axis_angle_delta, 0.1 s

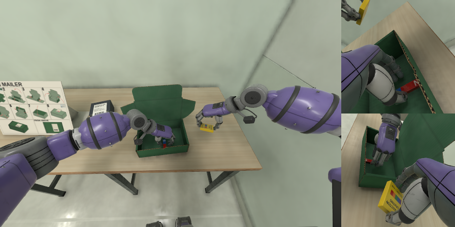R 383 -220 150, 0 0 -100, 51 86 0, 51, tips 15 10 124, 24 78 125, 6 75 125, -10 43 56. L 381 -22 36, 0 0 -100, -3 100 -1, 28, tips 15 -25 124, 23 -68 125, 7 -68 125, -10 -40 66. Base. Camera 87 -11 571, 68 -9 -73, -14 -99 0

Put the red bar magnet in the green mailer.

right position: 0.0 0.0 0.0; gripper: 3.6; thumb: 0.1 2.0 -0.2; index: -0.1 -1.2 -0.2; middle: 0.0 -0.7 -0.1; ring: 0.0 0.0 0.0
left position: 0.4 0.0 3.5; rotation: 0.27 0.96 0.06 0.1; thumb: 0.0 0.0 0.0; index: 0.0 0.0 0.0; middle: 0.0 0.0 0.0; ring: 0.0 0.0 0.0
